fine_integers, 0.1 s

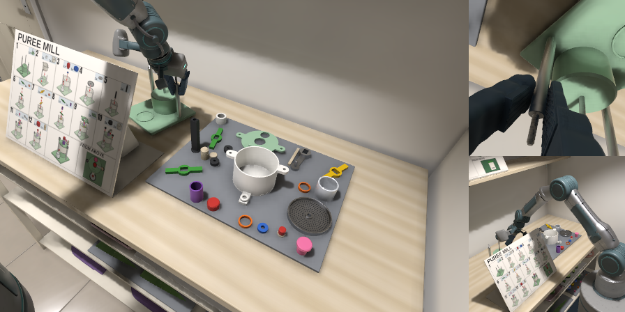R 748 34 112, 45 16 -88, -34 94 0, 14. Base. Camera 193 -509 546, 64 36 -68, 54 -84 6
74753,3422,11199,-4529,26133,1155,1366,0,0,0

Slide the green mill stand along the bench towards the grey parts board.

74027,1730,11567,-4456,26170,1015,0,0,0,0
